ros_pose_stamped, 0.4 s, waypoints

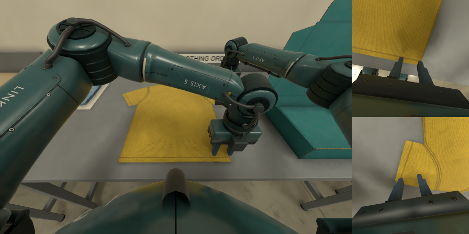R 644 -223 38, 18 -2 -98, -2 100 -2, 36. L 301 -143 40, 0 0 -100, 0 -100 0, 37. Base. Head 0 45. Camera 111 0 380, 71 0 -71, 0 -100 0
right_pose: {position: {x: 0.6444, y: -0.2233, z: 0.0375}, orientation: {x: -0.009, y: 0.996, z: -0.009, w: 0.090}}
right_gripper: {position: 0.0362}
left_pose: {position: {x: 0.3007, y: -0.1427, z: 0.0403}, orientation: {x: -1.000, y: 0.000, z: -0.001, w: 0.002}}
left_gripper: {position: 0.0374}
base: {forward: 0.0000, left: 0.0000, turn_left: 0.000}
head: {pan: -0.001, tilt: 0.787}

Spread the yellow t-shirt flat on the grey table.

right_pose: {position: {x: 0.6457, y: -0.2235, z: 0.0336}, orientation: {x: -0.009, y: 0.996, z: -0.009, w: 0.091}}
left_pose: {position: {x: 0.2991, y: -0.1440, z: 0.0332}, orientation: {x: -1.000, y: 0.000, z: -0.001, w: 0.000}}
base: {forward: -0.0001, left: -0.0001, turn_left: 0.000}
